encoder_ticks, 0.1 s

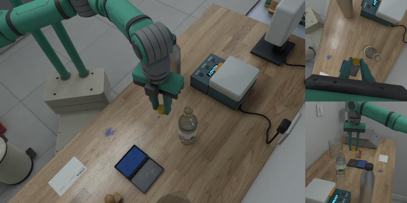R joints -101 99 81 75 83 101 -123, 347 621 211, 0 -1 -100, 54 84 0, 30. Camera 734 634 862, -54 -5 -84, 8 99 -11
903,3177,2970,2896,2992,3197,651,30

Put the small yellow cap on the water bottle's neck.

956,3230,2998,2756,2964,3207,701,0
